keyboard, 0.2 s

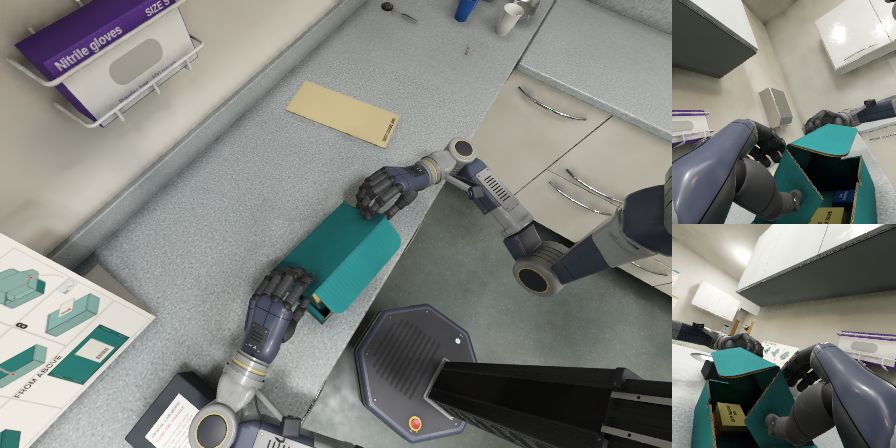R 117 558 264, -61 55 -57, -60 -79 -12, 44, tips 15 17 124, 21 77 126, 4 76 125, -13 77 122, -28 78 109. L -21 556 108, 49 55 67, -5 79 -61, 44, tips 15 -18 125, 21 -77 126, 4 -76 125, -13 -77 121, -27 -79 109. Base. Camera 694, 6 91 40, 100 -6 0

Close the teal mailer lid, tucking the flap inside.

R> d9 f9 s6 i1 e3 l2 x1 index 0 -1 0 L> d7 f9 s8 k2 q3 j1 x1
